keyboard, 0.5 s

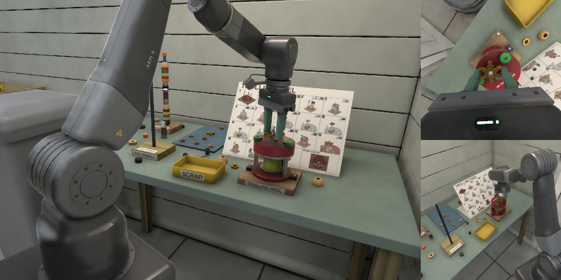R 186 253 794, 0 100 0, -41 0 91, 47. Base. Camera 417, 1 33 94, 100 -2 0

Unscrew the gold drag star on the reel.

> q8 z19
